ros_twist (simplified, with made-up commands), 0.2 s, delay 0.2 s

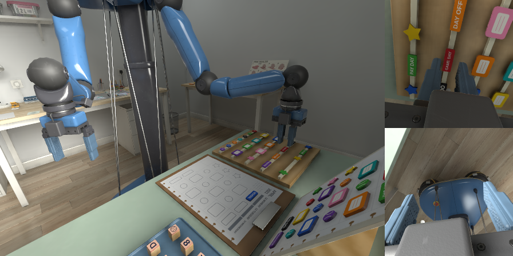R 500 -27 117, 0 0 -100, 0 -100 0, 94. L 330 632 58, 1 0 -100, -71 -71 -1, 24. Base. Camera 936 339 362, -93 -6 -37, -5 100 -5

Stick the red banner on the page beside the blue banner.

right_twist: {linear: {x: 0.000, y: 0.000, z: 0.000}, angular: {x: 0.00, y: 0.00, z: 0.00}}
right_gripper: {position: 0.094}
left_twist: {linear: {x: 0.001, y: 0.001, z: -0.081}, angular: {x: 0.00, y: 0.00, z: 0.00}}
left_gripper: {position: 0.024}
cmd_vel: {linear: {x: 0.000, y: 0.000}, angular: {z: 0.00}}
